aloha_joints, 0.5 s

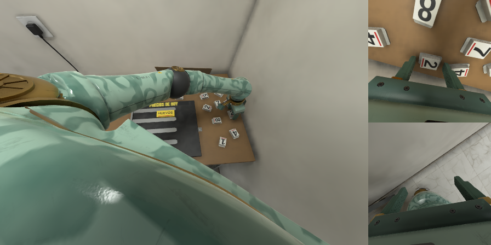R joints -27 5 -10 70 134 58 93, 55 -313 562, -3 -39 -92, -96 -23 13, 110. L joints 67 -1 -89 43 89 -70 20, 553 -4 823, 13 -15 -98, 73 68 0, 63. Torso joints 397. Base. Head 32 63. Camera 100 33 1414, 39 24 -89, 53 -85 0
[1.161, -0.024, -1.559, 0.745, 1.547, -1.219, 0.343, 0.57, -0.474, 0.093, -0.178, 1.229, 2.332, 1.013, 1.631, 1.00, 0.397, 0.000, 0.000, 0.000, 0.557, 1.099]

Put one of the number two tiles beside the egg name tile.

[1.159, -0.026, -1.561, 0.744, 1.537, -1.215, 0.346, 0.00, -0.474, 0.093, -0.178, 1.229, 2.332, 1.012, 1.631, 1.00, 0.397, 0.000, 0.000, 0.000, 0.556, 1.099]
